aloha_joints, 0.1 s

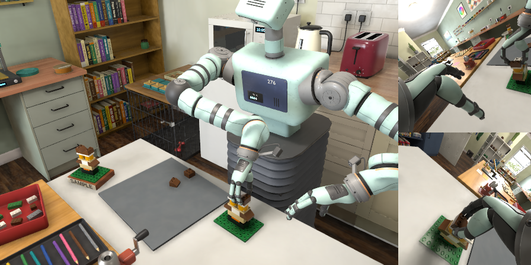R joints 100 11 -87 96 78 -99 147, 438 155 119, 0 15 -99, 100 -2 0, 31, tips 13 16 105, 18 60 105, 4 60 105. L joints 5 74 13 109 125 -62 -2, 465 357 200, 10 -39 -91, -82 48 -30, 81, tips 13 10 103, 18 -89 104, 3 -90 105. Torso joints 194. Base. Camera 1036 581 739, -62 -62 -48, -69 72 -5
[0.080, 1.289, 0.232, 1.896, 2.186, -1.090, -0.040, 1.00, 0.013, 0.010, 0.103, 0.018, -0.089, 0.104, 0.003, -0.090, 0.105, 1.750, 0.195, -1.521, 1.668, 1.362, -1.728, 2.564, 0.39, 0.013, 0.016, 0.105, 0.018, 0.060, 0.105, 0.004, 0.060, 0.105, 0.194, 0.000, 0.000, 0.000]

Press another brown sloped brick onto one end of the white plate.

[0.080, 1.289, 0.232, 1.896, 2.185, -1.090, -0.040, 1.00, 0.013, 0.010, 0.103, 0.018, -0.089, 0.104, 0.003, -0.089, 0.105, 1.762, 0.216, -1.512, 1.695, 1.379, -1.740, 2.571, 0.58, 0.013, 0.008, 0.105, 0.018, 0.069, 0.105, 0.004, 0.069, 0.105, 0.194, 0.000, 0.000, 0.000]
